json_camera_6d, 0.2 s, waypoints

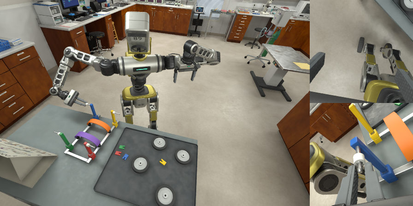R -511 5 1043, 89 41 19, -33 87 -36, 12. L 184 -149 912, -5 74 67, -97 14 -22, 110. Base. Camera 883, 5 -74 -67
{"right": {"position": [-0.511, 0.005, 1.043], "rotation": [0.316, -0.256, -0.914, -0.328, 0.874, -0.359], "gripper": 0.012}, "left": {"position": [0.184, -0.149, 0.912], "rotation": [0.256, 0.660, -0.706, -0.966, 0.138, -0.221], "gripper": 0.110}, "base": [0.000, 0.000, 0.000]}

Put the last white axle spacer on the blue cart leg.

{"right": {"position": [-0.501, 0.008, 1.040], "rotation": [0.316, -0.256, -0.914, -0.327, 0.874, -0.358], "gripper": 0.012}, "left": {"position": [0.184, -0.149, 0.912], "rotation": [0.256, 0.660, -0.706, -0.966, 0.138, -0.221], "gripper": 0.110}, "base": [0.000, 0.000, 0.000]}
